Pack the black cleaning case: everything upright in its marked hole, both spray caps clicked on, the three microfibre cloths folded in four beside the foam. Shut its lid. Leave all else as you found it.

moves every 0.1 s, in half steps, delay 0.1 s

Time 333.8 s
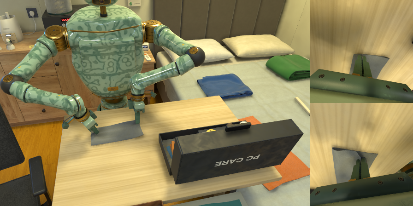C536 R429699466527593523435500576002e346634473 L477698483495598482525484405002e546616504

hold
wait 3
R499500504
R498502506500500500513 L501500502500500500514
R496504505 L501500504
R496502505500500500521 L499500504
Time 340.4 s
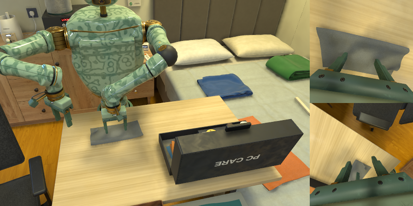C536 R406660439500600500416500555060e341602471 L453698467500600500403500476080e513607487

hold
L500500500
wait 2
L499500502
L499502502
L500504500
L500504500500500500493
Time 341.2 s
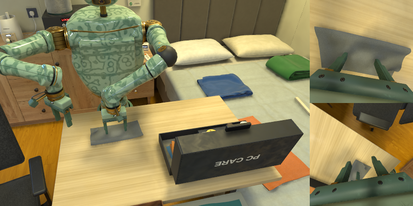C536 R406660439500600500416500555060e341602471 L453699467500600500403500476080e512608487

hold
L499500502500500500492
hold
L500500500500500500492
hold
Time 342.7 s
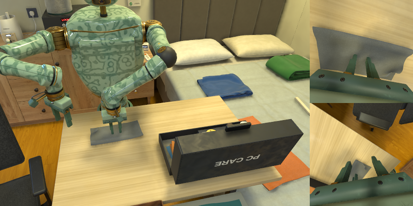C536 R406660439500600500416500555060e341602471 L453701467501600500403500476020e512609487

L500502500
hold
L500504500
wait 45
L500504500500500500490
L500504500500500500490
hold
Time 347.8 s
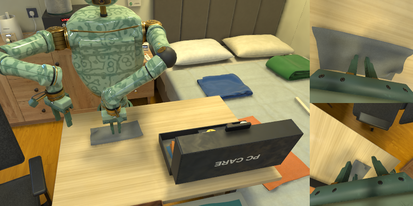C536 R406660439500600500416500555060e341602471 L453701467500600500403500476013e512609487

hold
L501504502500500500495
L501506502500500500495
L501504502500500500495
hold
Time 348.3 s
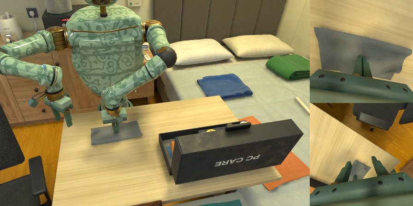C536 R406660439500600500416500555060e341602471 L453701467500600500403500476002e512609487

L500504500
hold
hold
hold
L502506501
hold
L502504501
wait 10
L500506500
hold
L502504501
hold
hold
hold
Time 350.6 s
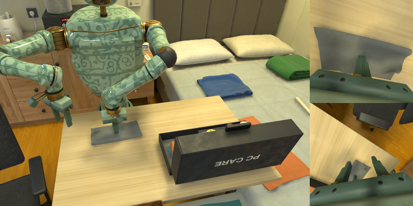C536 R406660439500600500416500555060e341602471 L452701467500600500403500476000e512609487

hold
hold
hold
hold
hold
hold
L500506500
hold
L502504501
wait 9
L500506500
hold
L502504501
hold
hold
hold
hold
hold
hold
L500494500
L501482498500500500520
L501478498
L502480499500500500540
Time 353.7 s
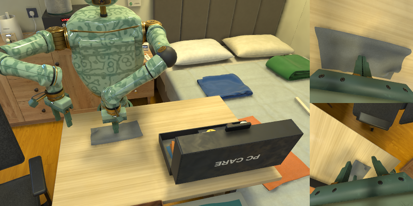C536 R406660439500600500416500555060e341602471 L453699467500600500403500476015e512608487

L503488497500500500540
L502494494500500500538
hold
L500502500
L500506500
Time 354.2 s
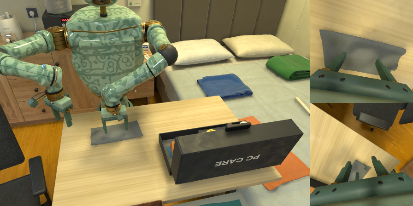C536 R406660439500600500416500555060e341602471 L453696466500600500403500476088e513606487

L500510500
L500514500
L499514502
L499508502
hold
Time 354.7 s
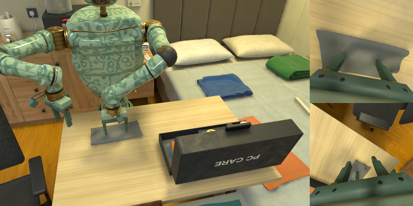C536 R406660439500600500416500555060e341602471 L453699466500600500403500476088e512608487

hold
hold
L500502500
L500506500
L499506502
L499506502500500500496
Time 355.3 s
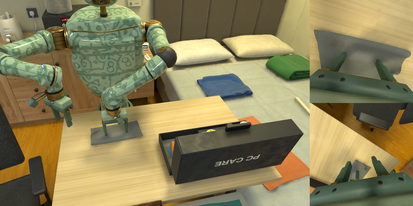C536 R406660439500600500416500555060e341602471 L453701466500600500403500476088e512609487

L499508502
L501508502500500500497
hold
L501506502500500500495
hold
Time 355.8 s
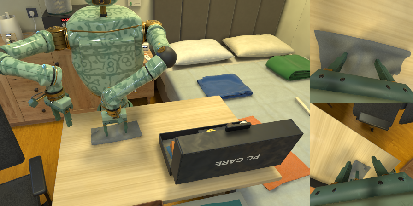C536 R406660439500600500416500555060e341602471 L453701466500600500403500476077e512609487

R500498500 L499508502500500500495
hold
L501506502500500500494
hold
L502508501500500500495
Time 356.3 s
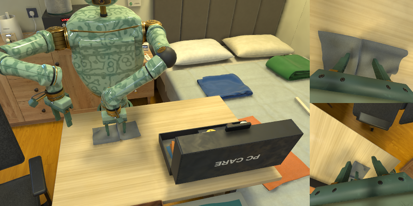C536 R406660439500600500416500555060e341602471 L453701466500600500403500476067e512609487

hold
L500506500
hold
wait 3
L501506502500500500493
hold
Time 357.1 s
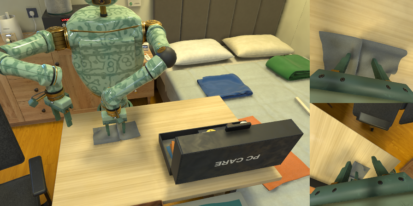C536 R406660439500600500416500555060e341602471 L453701466500600500403500477062e512609487

hold
hold
L500506500500500500494
hold
L502506501500500500494
hold
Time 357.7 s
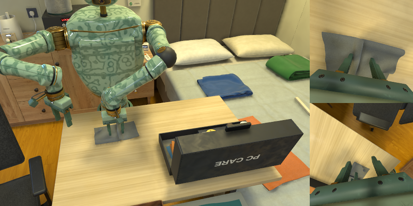C536 R406660439500600500416500555060e341602471 L453701466500600500403500477050e512609487

L500506500500500500494
hold
L501506502500500500494
hold
L501506502500500500493
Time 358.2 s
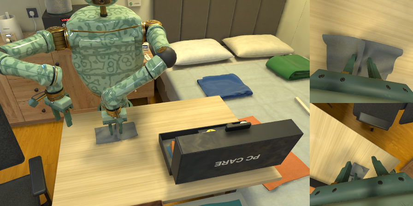C536 R406660439500600500416500555060e341602471 L453701466500600500403500477034e512609487

hold
L500506500500500500494
hold
L499506502500500500494
hold
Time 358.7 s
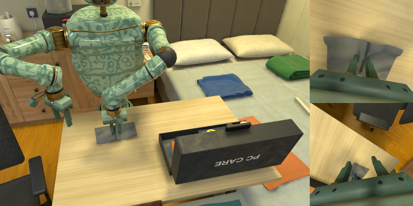C536 R406660439500600500416500555060e341602471 L453701466500600500403500477022e512609487

L499506502500500500493
hold
L502506501500500500494
L502506501500500500494
hold
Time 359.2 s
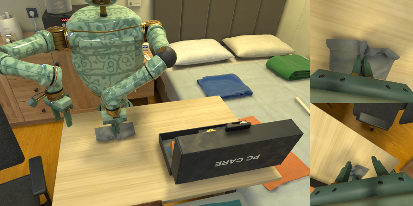C536 R406660439500600500416500555060e341602471 L453701466500600500403500477006e512609487

hold
hold
L500506500500500500490
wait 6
L499504502
L499500502
L500492500
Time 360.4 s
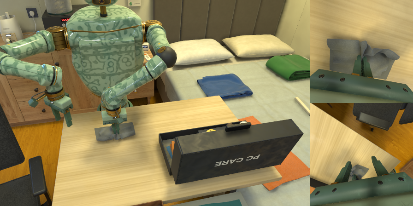C536 R406660439500600500416500555060e341602471 L453701466500600500403500477004e512609487

L500484500
L499478502
L499474502
L499472502
L502474501
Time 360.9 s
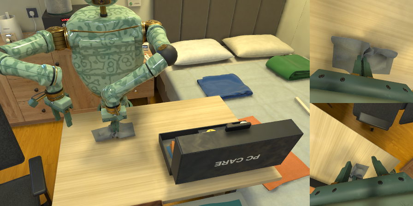C536 R406660439500600500416500555060e341602471 L453696466500600500403500477004e513606487

L502476501
L499478502
L498484501
L499492502
hold
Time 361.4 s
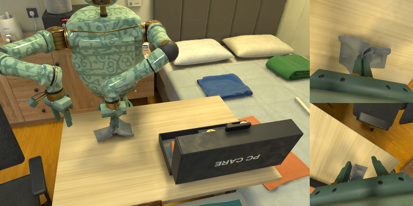C536 R406660439500600500416500555060e341602471 L453690466500600500403500477004e514602488

hold
hold
L500492500500498500500
L500482500
L502468501500496500500
L504456501500494500500
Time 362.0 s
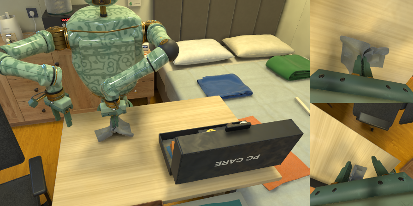C536 R406660439500600500416500555060e341602471 L453687466500600500403500475004e514600488

L503446503502494501500
L506442502502492501500
L508446502500486500500
L512452502500482500500
L520462502500476500500
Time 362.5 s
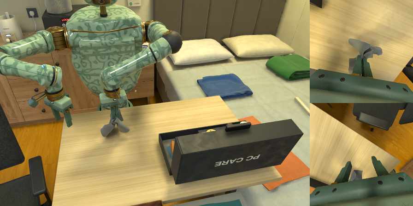C536 R406660439500600500416500555060e341602471 L454674466500600500405500468004e517592490

L525470501500472500500
L527474502502470501500
L527476502500468500500
L527476502500466500500
L527476502500468500500
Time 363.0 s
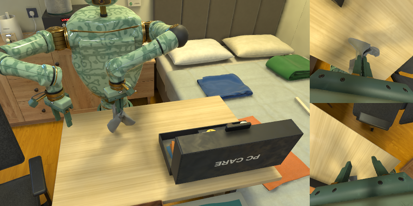C536 R406660439500600500416500555060e341602471 L461666466499600500417499444004e524587493

L527476502500468500500
L527478502500468500500
L527480502500466500500
L525480501500466500500
L523484501500468500500
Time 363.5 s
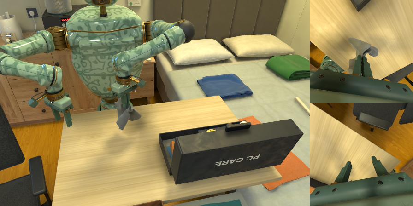C536 R406660439500600500416500555060e341602471 L469659466499600499441499419004e532584498

L519490499502468501500
L517494499502468499500
L516496501501468498500
L516494501498468499500
L515494500500468500500
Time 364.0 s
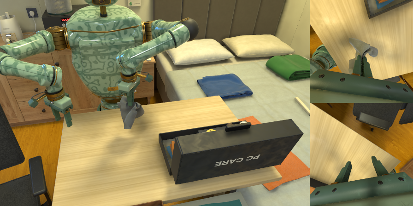C536 R406660439500600500416500555060e341602471 L473657466500600500466500406004e535583500

L515496500500466500500
L515496500500466500500
L516496501500468500500
L515494500500470500500
L513494500500472500500
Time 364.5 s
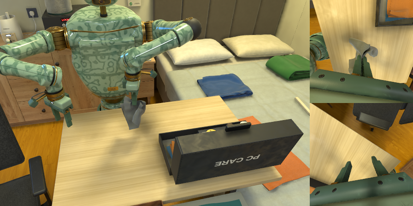C536 R406660439500600500416500555060e341602471 L478656466500600500497500400004e538584502

L513496500500474500500
L508498500500482500500
L506498502500490500500
hold
L500498500500498500500
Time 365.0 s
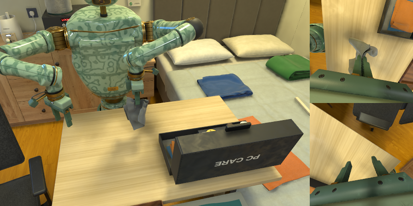C536 R406660439500600500416500555060e341602471 L481655466500600500517500401004e540584504

hold
hold
hold
hold
hold
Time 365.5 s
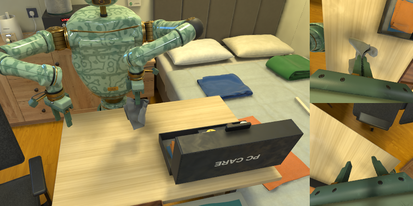C536 R406660439500600500416500555060e341602471 L481655466500600500517500402004e540584504

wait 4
R504498501501502498500 L502496501498496499500
R508494502504504495497 L502494501498494499500
R513490504507508490500 L502488499500490500500
R519486506510514486495 L505482497500484500500
R524484505515516484500 L505478497500480500500
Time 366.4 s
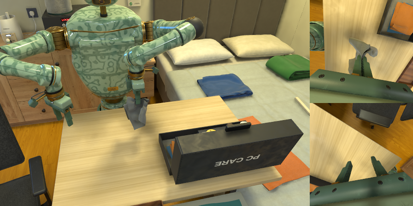C536 R407659439504600503418502558057e341603471 L481654466500600500522500402004e541583504

R529480507516518482500 L506478495500478500500
R531480507517520480500 L507476496500478500500
R530480505517520480494 L507474496500478500500
R530480505517520480500 L506476495500476500500
R530478505517520478497 L506476495500476500500
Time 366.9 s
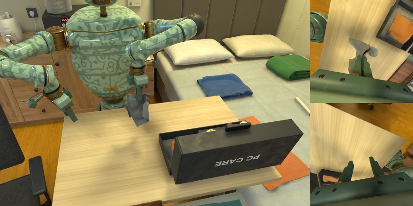C536 R415654441522596516431504572047e342606470 L483648464500600499541499409004e541581506

R530478505519520479500 L507476496500478500500
R530478505517518480500 L507476496500478500500
R530478505517518480500 L506476495500478500500
R532478505517520480495 L506474495500476500500
R532480505515518477500 L507474496500476500500
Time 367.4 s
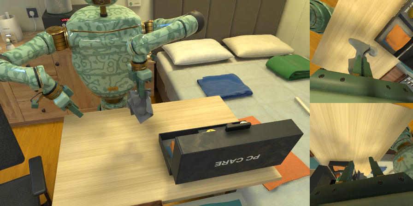C536 R424648442546585526448502585039e342612470 L485641462500600500561500421004e541577507

R536482507513516477500 L507476498500478500500
R540484506512516474500 L507476498500478500500
R544486507511516472496 L507476496500478500500
R543486509509516471500 L506476495500478500500
R543486509508516473500 L506476495500476500500
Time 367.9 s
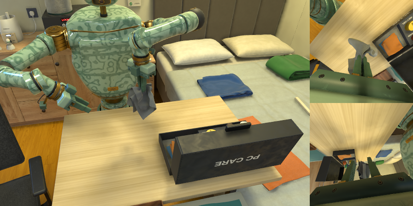C536 R434644443566570527461502592035e341619471 L487635461500600500576500435004e542575509

R543486509506514473500 L507476496500476500500
R544486507507514471496 L507476496500478500500
R542486506509516471500 L506476495500478500500
R542484506509514471500 L506476495500478500500
R538486507508514473500 L505478497500480500500
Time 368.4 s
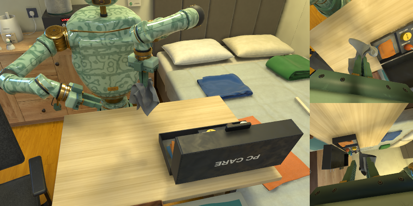C536 R446640445585548520475502597031e341630474 L489629460500600500588500453004e541573510

R532488505506512479500 L505480497500482500500
R522490504505508485500 L504486499500488500500
R513494504503504490500 L502492499498492499500
hold
hold
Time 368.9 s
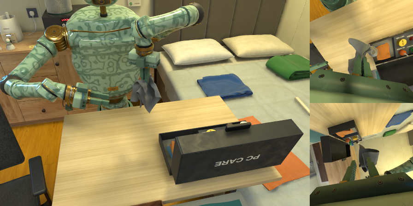C536 R454637447594532515485500599031e343637476 L490624459500600500594500466004e541571511

L499498502
hold
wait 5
R504500501499500498497
R510500503
R517500505501500498500
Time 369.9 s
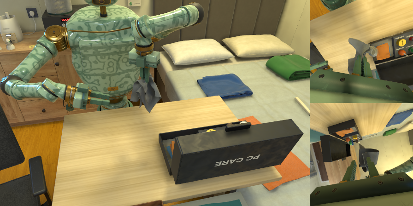C536 R454637447594531515485500599031e343638476 L490624459500600499594499466004e541571511

R525500506501500498497
R532500505501502496500
R536500507501502496500
R537502509499500496500
R535502509499500496497
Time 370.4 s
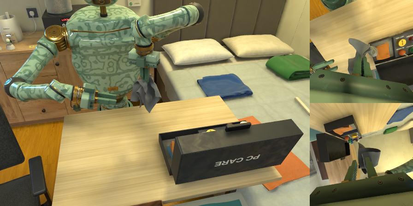C536 R461638448595528514485500599025e348640474 L490624459500600499594499466004e541571511

R531502507501500496500
R527500508501500496500
R517500505
R511500503499500498500
hold
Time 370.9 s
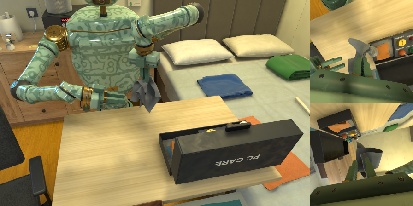C536 R469638450596525515485500599022e354642473 L490624459500600499594499466004e541571511

hold
hold
R502500501
R508500502
R513502504
R520504504
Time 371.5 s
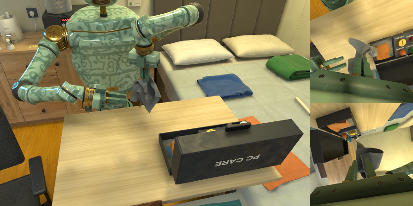C536 R471638450596524514485501599022e355642473 L490624459500600499594499466004e541571511

R524504503
R525506506
R525506506
R522504504
R514502502
